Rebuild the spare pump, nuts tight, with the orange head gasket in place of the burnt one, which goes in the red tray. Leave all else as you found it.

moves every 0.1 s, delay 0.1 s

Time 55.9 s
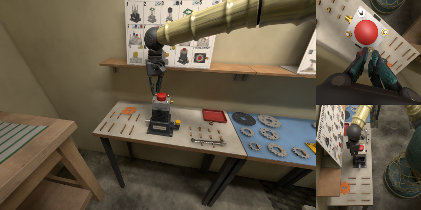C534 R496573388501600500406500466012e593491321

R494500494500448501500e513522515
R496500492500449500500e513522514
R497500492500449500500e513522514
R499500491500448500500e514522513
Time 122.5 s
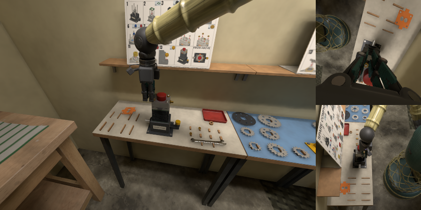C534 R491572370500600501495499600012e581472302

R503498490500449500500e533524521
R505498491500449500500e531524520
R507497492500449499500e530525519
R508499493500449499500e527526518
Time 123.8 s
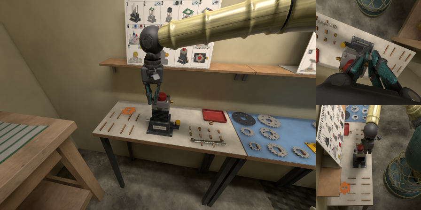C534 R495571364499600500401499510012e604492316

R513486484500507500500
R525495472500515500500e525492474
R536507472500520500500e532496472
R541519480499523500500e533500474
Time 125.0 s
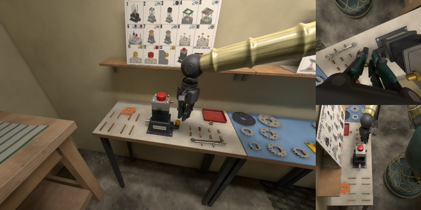C534 R536596364499600499440500580012e630497301

R519540519501521499500e498508512
R507539517500519500500e490506517
R500534511500512500500e488505517
R497528504501506500500e491505515
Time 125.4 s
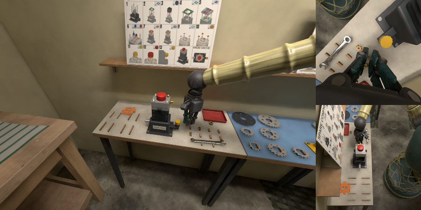C534 R543614371499600499465501594012e628500307

R497520500e494504510
R498513500e497504506
R499506500e499503503
R500501500500500500510e499501501
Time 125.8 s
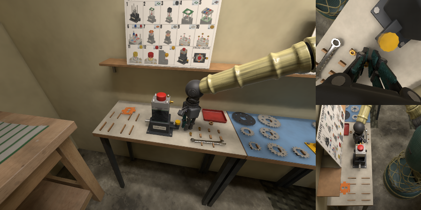C534 R542621372500600500468500595012e626502310

R500501500500500500509e500501501
hold
hold
hold
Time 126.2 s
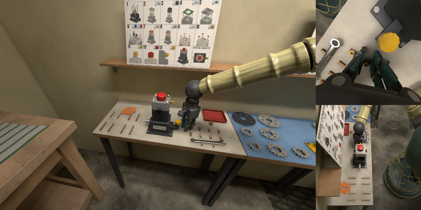C534 R542622372500600500468500595021e626502311

hold
R499491500
R500481501500499500504
R506470508e508496488
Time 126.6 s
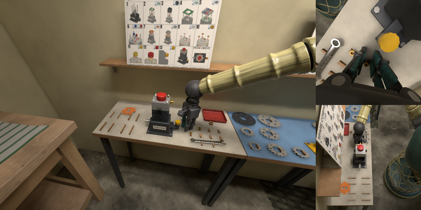C534 R542619372500600500468500595021e626500308

R512464515500500500512e511498487
R509461518e506495489
R499459517500499500508e497492494
R487457513e489488497
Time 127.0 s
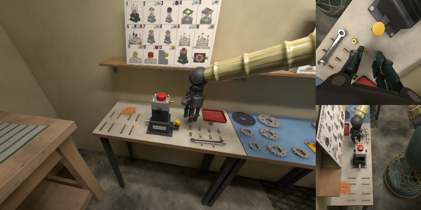C534 R545604378499600500467500595038e628498304

R479457508500500500507e483485499
R474458504500500500500e480484500
R471459502500499500507e479484500
R471459502e478484500
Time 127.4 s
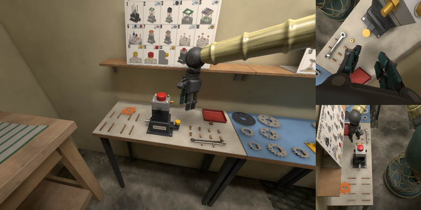C534 R536585381500600500467500594052e621491303

R470459502500500500509e478485500
R471461501e478486501
R473465501500499500500e479488501
R480480501500499500500
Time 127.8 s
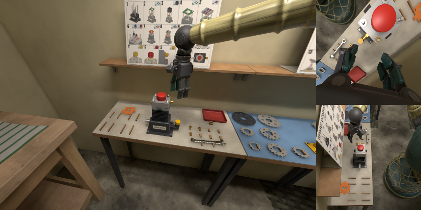C534 R524568382500600500466500594065e611485303

R489498500
R496505500
hold
hold
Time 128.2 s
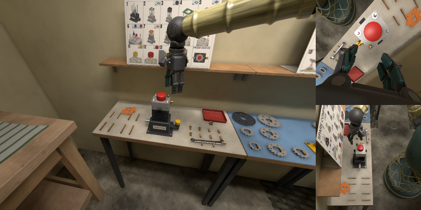C534 R519565382500600500466500594065e609484304

hold
hold
R499508499500500500460
R498516499500500500460
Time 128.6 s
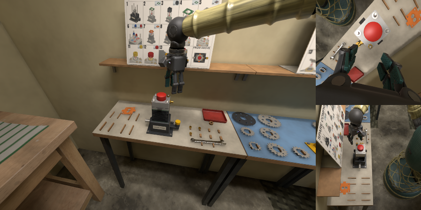C534 R519567382500600500466500594063e609485305

R499518499500500500460e501505506
R500515500500500500476e502505506
R500509500
R499503500500500500480
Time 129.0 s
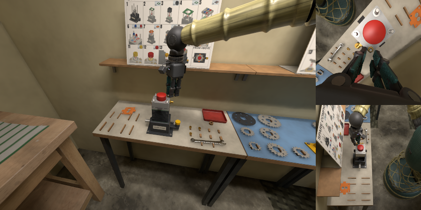C534 R519573382500600500466500594020e609486307

hold
hold
hold
R500499500500497500500
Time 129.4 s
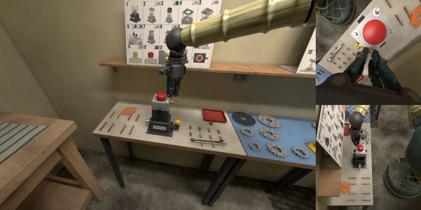C534 R519573382500600500466500594012e609486307

R498499503500480500500
R496499506500461500500e510520516
R494499507500451500500e512526520
R493499506501450500500e510524519
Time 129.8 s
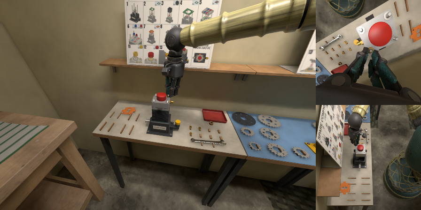C534 R518573384501600499426501567012e611493312

R492499504501451501500e508522518
R492499503501455501500e507520515
R495500501500471501500
R499500500500493501510
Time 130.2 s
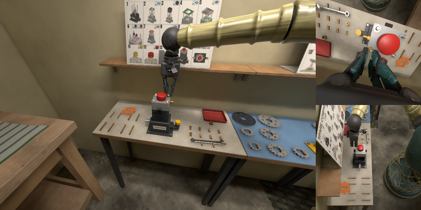C534 R514573386500600500401500512012e614501319

R504500499500520500507
R508500497500541500500e497483486
R507499495500549500500e496481483
R507499494499551501500e494479481
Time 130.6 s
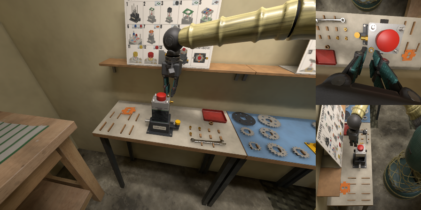C534 R517573385500600500418500557019e613495314

R505499493499551501500e491476480
R504499492500551500500e488475479
R503500491500551499500e485474479
R501500490499551500500e482474479
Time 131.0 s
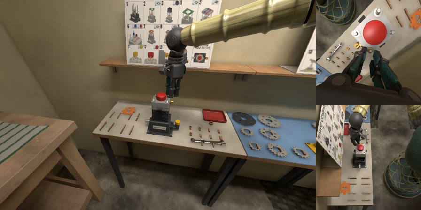C534 R519573381500600500481500598019e607484305

R499499490500551500500e478473478
R498499491500547500500e476475479
R498499494500529500500
R500500499500507500481
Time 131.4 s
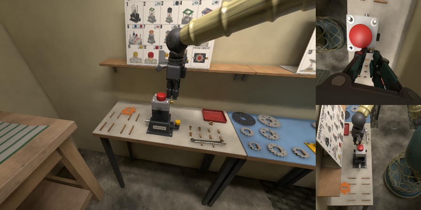C534 R519573378500600500543500590019e599474297

R501501505500480500500e511512510
R502500508500459500500e523523520
R501500509500450500500e525527523
R500500510501448500500e521528523
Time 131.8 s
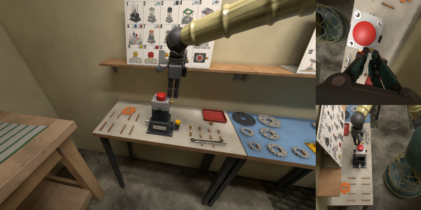C534 R519573380500600500496500600012e606482303

R498500509501448500500e517528522
R496500509501449500500e514526521
R494500508501449500500e511525521
R493500507501449500500e510524520
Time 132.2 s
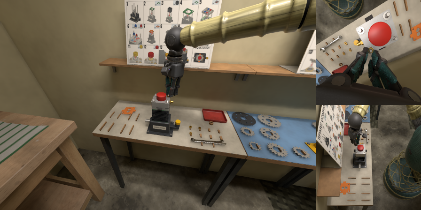C534 R518573384501600499427501568012e612493312

R492500505501449501500e508523518
R492500503501452501500e507521515
R495500502501470501500e504514509
R499500501500493500510e502504502
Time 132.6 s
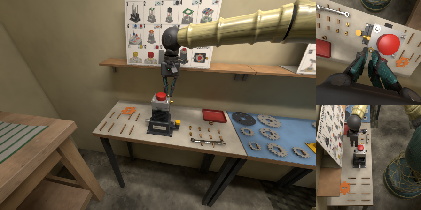C534 R514573385500600500401500512012e614501319

R504500499500520500507
R507500498500541501500e498483486
R508499495500549500500e497480483
R507500494500550500500e494478482
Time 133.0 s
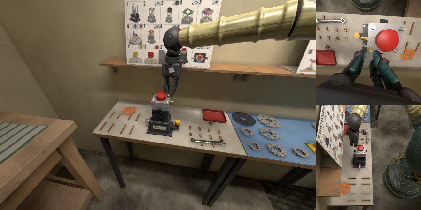C534 R517573385500600500418500557019e613495314

R505500493500551500500e491477480
R504499492500551500500e489476479
R503499490500551500500e486475479
R501500490499551500500e482473478
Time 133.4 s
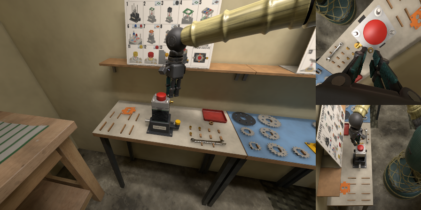C534 R519573381500600500481500598019e608485305

R499499491499550500500e478473478
R497499491500547500500e476475479
R498500494500529500500
R500500499500507500481
